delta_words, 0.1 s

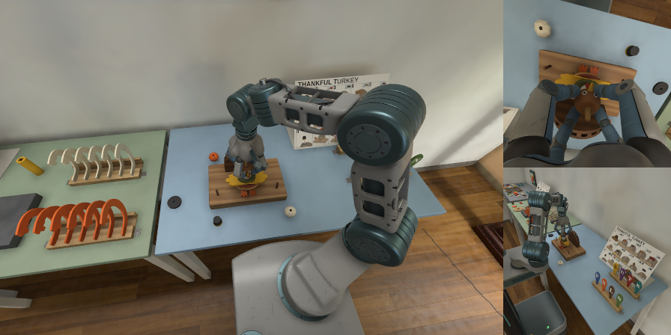R -18 568 412, -1 100 0, -90 -1 43, 40, tips 0 -29 157, 30 0 157, 0 30 157, -29 0 157. Base. Head -7 54. Camera 743, 0 81 59, 100 0 0

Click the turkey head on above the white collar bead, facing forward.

R down 11 tipaway 0 close 15t500520491i471501485m499468483r530501485 B500500500
